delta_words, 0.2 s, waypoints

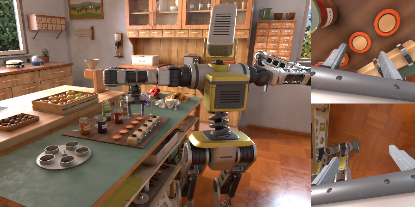R 639 327 1465, 0 100 0, 99 0 11, 110. L -120 481 1417, 0 100 0, 94 0 35, 72. Base. Camera 555, 0 28 96, 100 -1 0

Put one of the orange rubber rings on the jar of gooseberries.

R right 0 L left 9 down 10 near 2 ccw 1
